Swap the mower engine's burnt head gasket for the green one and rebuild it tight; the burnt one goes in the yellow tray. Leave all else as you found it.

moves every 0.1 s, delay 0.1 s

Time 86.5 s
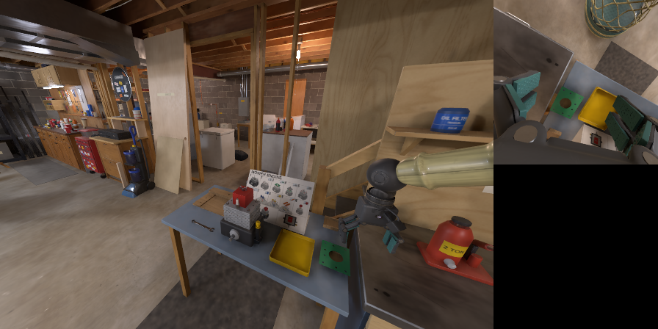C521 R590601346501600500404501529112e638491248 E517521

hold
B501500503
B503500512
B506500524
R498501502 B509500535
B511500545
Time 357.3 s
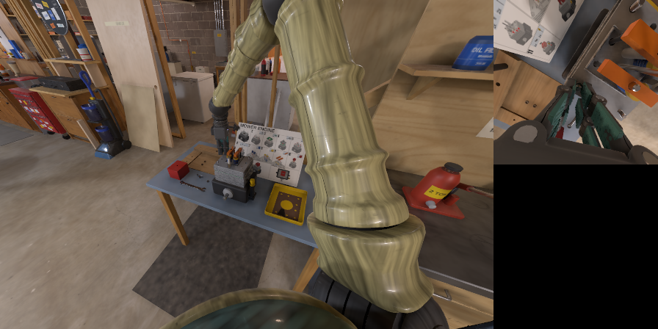C538 R469614427501600500488500401012e520482348 E468538

R499499503501514500500
R500499503501515500500
R500499503501515500500
R500499503501515500500
R500499502501511500500
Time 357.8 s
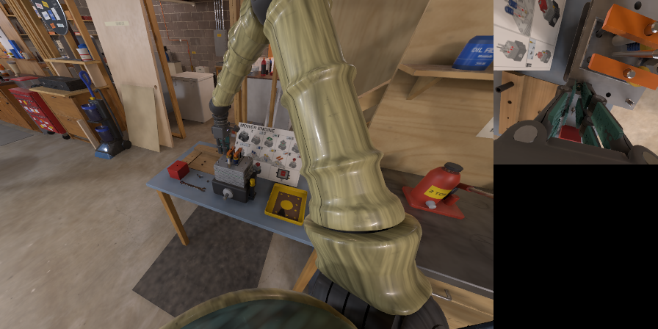C538 R469614428501600500462501408012e515482346 E468538

R499499502501507500500
R500500500500498500500
hold
hold
hold
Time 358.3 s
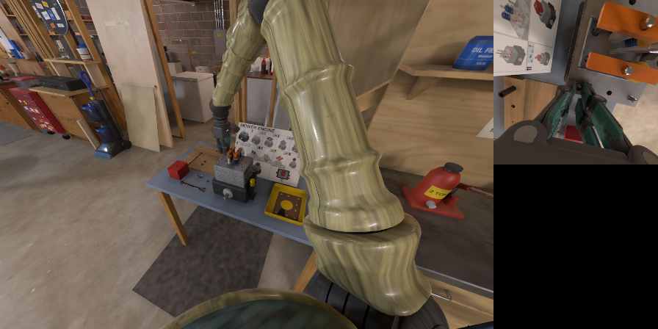C538 R469615428501600500458501409012e514481345 E468538

hold
R500500500500499500510
R500500500500500500509
R499500499500500500500
hold
R498495501500499500515
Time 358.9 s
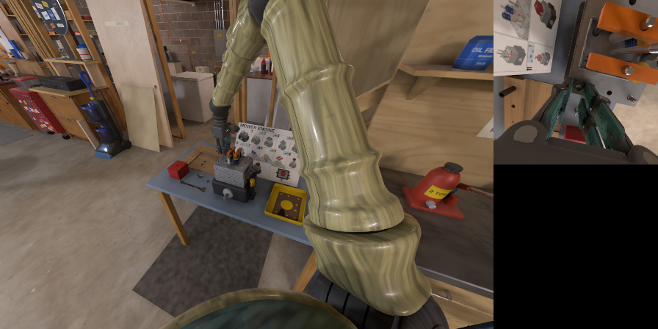C538 R469614428501600500458501409021e514481345 E468538

R494481506
R487476514
R477493525
R471516532500499500500
R471533533
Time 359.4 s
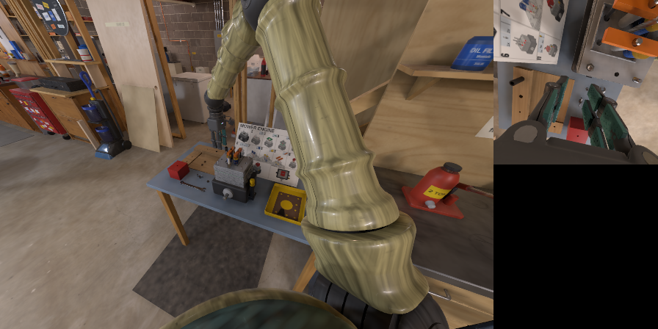C538 R463608435500600501459501409036e511484348 E468538

R473539530500499500500
R474539527501498500500
R474540527
R474541528501499501500
R474541529501499501500
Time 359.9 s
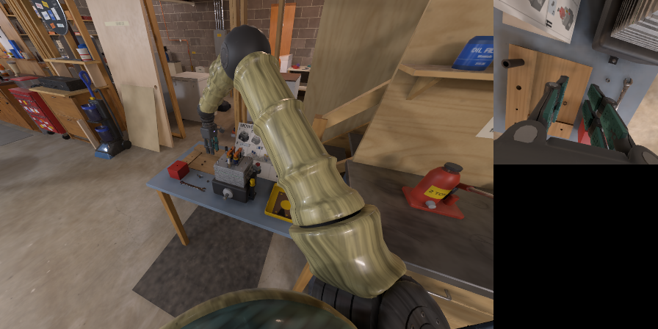C538 R447630452501600500461500408036e499507362 E468538

R475541528
R474541527501499500500
R474541528
R478535524501499501500
R489519512
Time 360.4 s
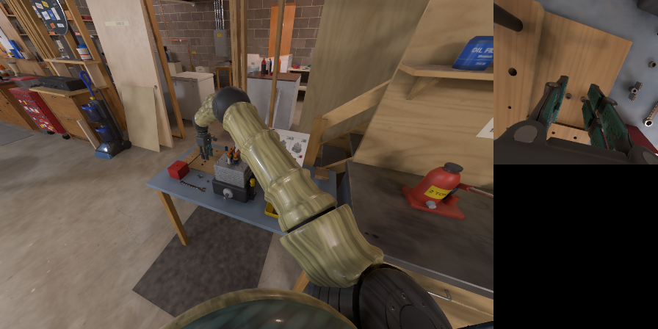C538 R433652468501600500463500407036e488540373 E468538

R497504502
hold
R499500499
R499506501500500500485
R500514501
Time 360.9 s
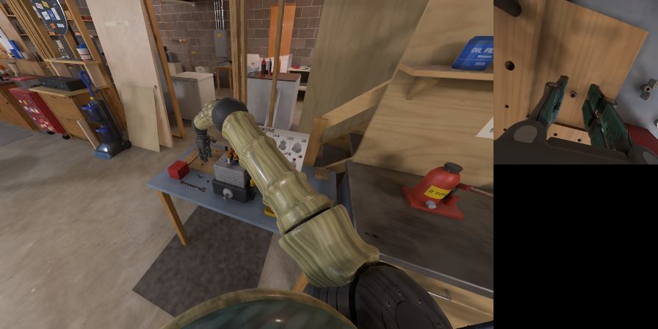C538 R431655470500600500463500407036e487547374 E468538

R499519500
R499516499
R499510499
R500504499
R500501500501500500479
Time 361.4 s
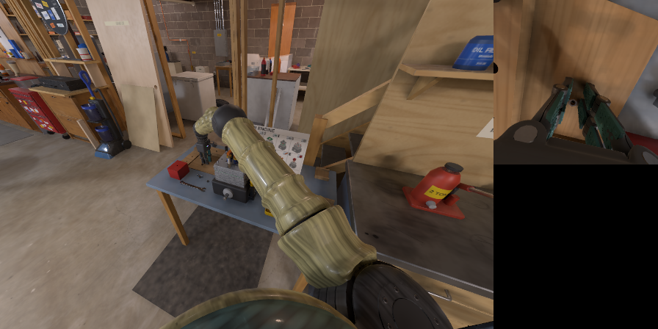C538 R431662470500600500463500407021e486553375 E468538

hold
hold
hold
hold
hold
R504479495
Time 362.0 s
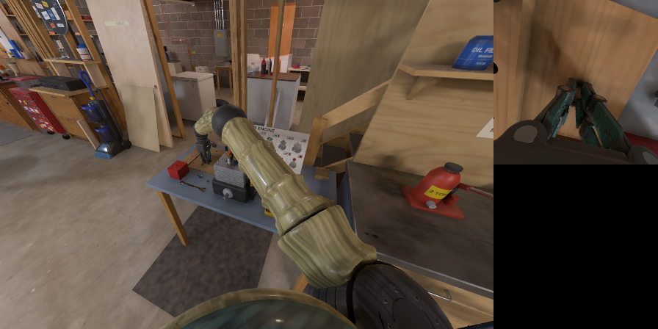C538 R431662470500600501463501407012e486553375 E468538

R509460489
R517449479
R524453470
R527455467
R528456467498499499500
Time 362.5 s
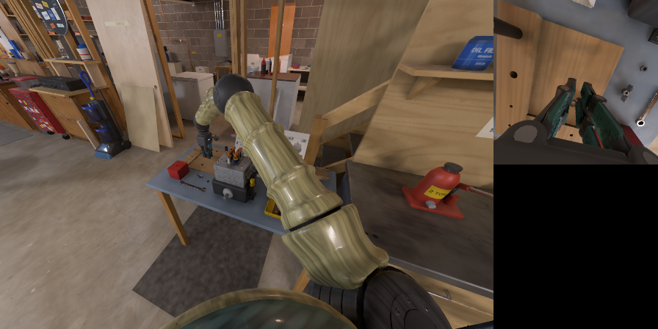C538 R438644462500600502463502407012e491527370 E468538

R528455467
R528455467
R528455467
R528455467
R528455467499499500500e524455467
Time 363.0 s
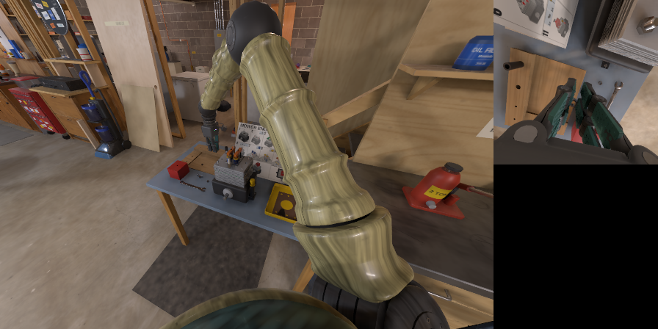C538 R453620444500600502464502407012e505496356 E468538

R528456467e525458466
R528456466
R529457466
R531463463
R533471460
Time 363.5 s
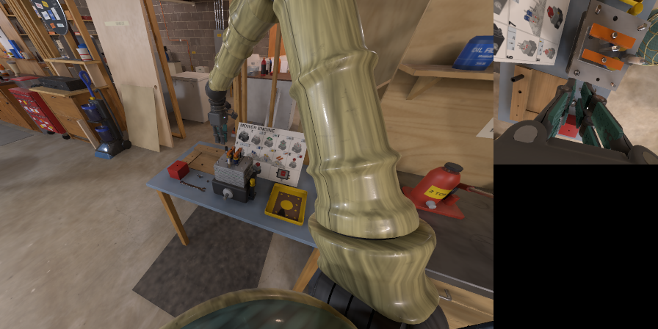C538 R469596425500600502465501406012e519473336 E468538

R536483457
R539496455499499499500
R537511456
R533523460
R525536471
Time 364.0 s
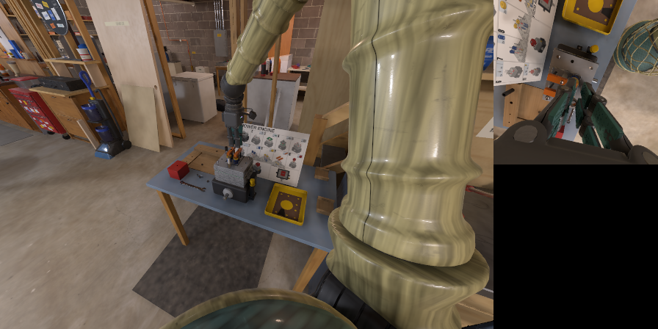C538 R487589404500600502466502406012e535459318 E468538

R516545481
R508539491
R503526497
R500512499
hold
